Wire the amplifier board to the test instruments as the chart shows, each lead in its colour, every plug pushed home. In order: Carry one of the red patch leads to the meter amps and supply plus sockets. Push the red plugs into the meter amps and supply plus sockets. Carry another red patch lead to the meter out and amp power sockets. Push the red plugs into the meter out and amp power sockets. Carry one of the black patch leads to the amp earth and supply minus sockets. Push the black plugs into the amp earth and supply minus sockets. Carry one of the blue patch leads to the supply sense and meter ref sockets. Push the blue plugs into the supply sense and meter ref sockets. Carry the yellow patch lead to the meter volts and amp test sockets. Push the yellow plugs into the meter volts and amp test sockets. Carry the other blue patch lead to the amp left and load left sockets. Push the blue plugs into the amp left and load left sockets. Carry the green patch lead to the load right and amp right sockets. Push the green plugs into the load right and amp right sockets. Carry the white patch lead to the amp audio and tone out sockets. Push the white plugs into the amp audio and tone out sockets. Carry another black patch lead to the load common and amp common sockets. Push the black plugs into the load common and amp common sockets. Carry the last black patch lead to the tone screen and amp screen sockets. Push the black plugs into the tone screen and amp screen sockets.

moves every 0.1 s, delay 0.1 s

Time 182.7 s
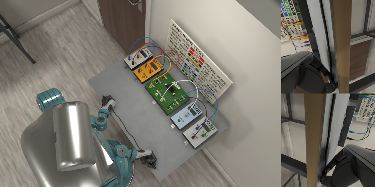C569 R514836268550553432581500559000t515537623i516559625m506544571e463802215 L440836369451553569419501441000t515464623i516442624m507456571e373799336

Ri502489496m500500497 Lt501491497m500500497
Rm500500497 Li502511497m500500497
Lm500500497
R500500500m500500497 L500500500
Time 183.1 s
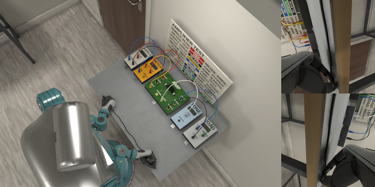C569 R514836268550553432581500559000t515537623i516559624m506544567e463802215 L440836369451553569419501441000t515464623i516442625m507456567e373799336

R502492502501500502500 L503493502498500499500t502490497m500500497
R506482505504500503500 L507483505495499497500
R514473511508501505500t500505498i500494498m500501498 L514472509492499494500t501494498i501506497m500499498
R521467516511502508500t500504499i500495499 L522466513489498492500t500495499i500505498
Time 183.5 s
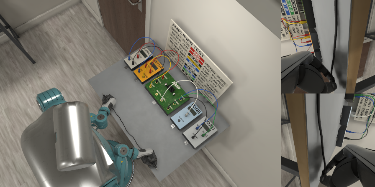C569 R516831270548558434581500559000t515537623i516559624m507544564e463802215 L442831371452558566419500441000t516464623i516443625m507456564e374799336

R527466520513503510500t501506498i501494498e516505525 L528466517487497491500t500493498i500506497m500499499
R531468523514504510500t501508498i501492498e521505532 L532468520486497490500t500492498i501508498e536508512
R532471524514504510500t501509497i501491497 L534471521485496490500t501490497i502509497e542506513
R532474524515505511500t501508498i501493498 L534474521485495490500t501492498i501508498
